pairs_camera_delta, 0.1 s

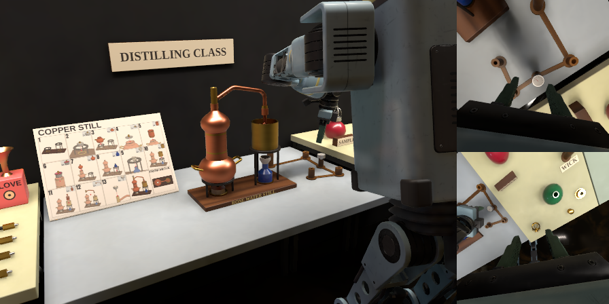R 614 -303 1268, 4 95 31, 99 -8 12, 50. L 366 -57 1362, -12 93 35, 35 -29 89, 56. Base. Camera 1257, -4 -95 -31

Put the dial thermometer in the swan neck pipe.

R: position x=+0 y=+0 z=+0 | L: position x=+12 y=+25 z=+22 rotation rx=+0.8 ry=-2.2 rz=-0.5 | base forward=+0 left=+0 turn_left=+0.0
